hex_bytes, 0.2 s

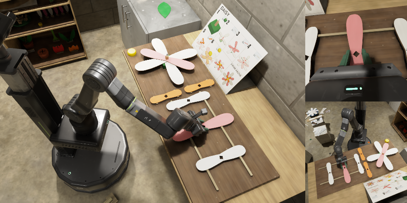R 254 1018 547, 64 73 25, 36 0 -93, 35. Base. Camera 1873, 0 83 56, 100 -1 0

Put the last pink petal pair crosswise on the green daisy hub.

83A8047C0800800800FED800800800
